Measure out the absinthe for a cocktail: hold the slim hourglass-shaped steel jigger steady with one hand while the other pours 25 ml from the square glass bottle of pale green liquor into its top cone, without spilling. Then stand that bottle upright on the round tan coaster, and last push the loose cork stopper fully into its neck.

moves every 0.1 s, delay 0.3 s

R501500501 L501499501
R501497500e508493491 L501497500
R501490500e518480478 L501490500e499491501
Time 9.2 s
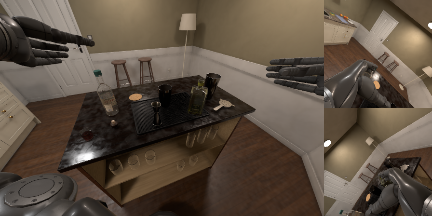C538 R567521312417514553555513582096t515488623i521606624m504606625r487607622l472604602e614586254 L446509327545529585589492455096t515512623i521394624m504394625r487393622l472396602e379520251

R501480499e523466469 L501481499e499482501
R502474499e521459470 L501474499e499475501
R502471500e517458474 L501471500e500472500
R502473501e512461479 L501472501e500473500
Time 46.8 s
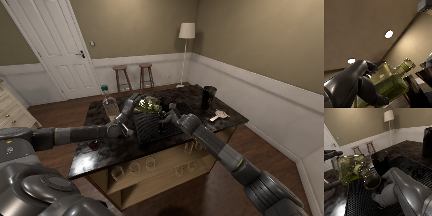C537 R501612366428564525533500594006t516531624i516559625m506545563r490543556l478542551e580599272 L473594382557530576487595472083t516502624i520402626m503407626r487406622l471405607e385573296

hold
hold
hold
L500496498
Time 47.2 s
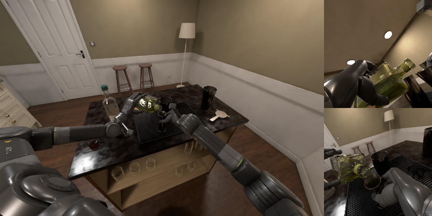C537 R501612366428564525533500594006t516531624i516559625m506545563r490543556l478542551e580599272 L473593382557530577486595472083t516502624i520402626m504407626r487406622l472405607e385573296

hold
hold
hold
hold
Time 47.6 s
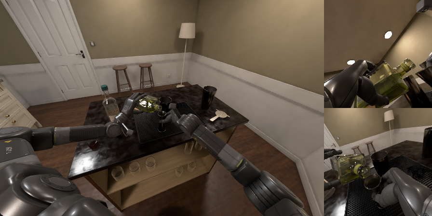C537 R501612366428564525533500594006t516531624i516559625m506545563r490543556l478542551e580599272 L473593382557530577487595472083t516502624i520403626m504407626r487406622l472405607e385573296

hold
L501496497502500501500
L501495497
hold
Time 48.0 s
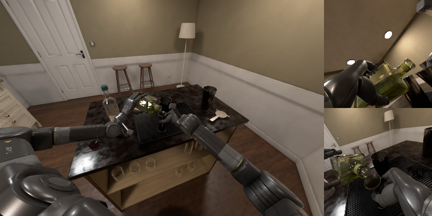C537 R501612366428564525533500594006t516531624i516559625m506545563r490543556l478542551e580599272 L473593382557530577487595472083t516502624i520403626m504407626r487406622l472405607e385573296

hold
hold
L500496498
hold
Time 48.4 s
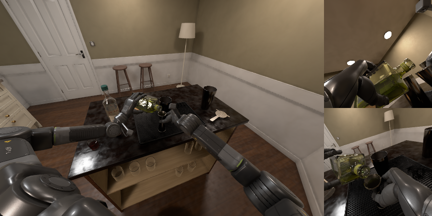C537 R501612366428564525533500594006t516531624i516559625m506545563r490543556l478542551e580599272 L473593382556530577486595473083t516502624i520403626m504407626r487406622l472405607e384573296

hold
hold
hold
hold
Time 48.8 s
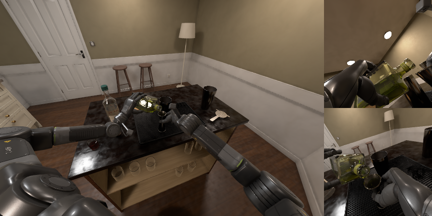C537 R501612366428564525533500594006t516531624i516559625m506545563r490543556l478542551e580599272 L473593382556530577486595473083t516502624i520403626m504407626r487406622l472405607e384573296

hold
L500501498498500497500
L500505498495500493500t498453494m501509500r500505500l500501501
L500507498495500492500
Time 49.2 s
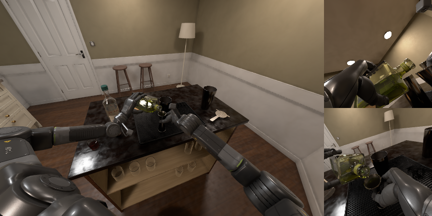C537 R501612366428564525533500594006t516531624i516559625m506545563r490543556l478542551e580599272 L473593382556530577486595473083t516502624i520403626m504407626r487406622l472405607e384573296

L500505498496500494500
L501503498497500496500
L501500498
hold
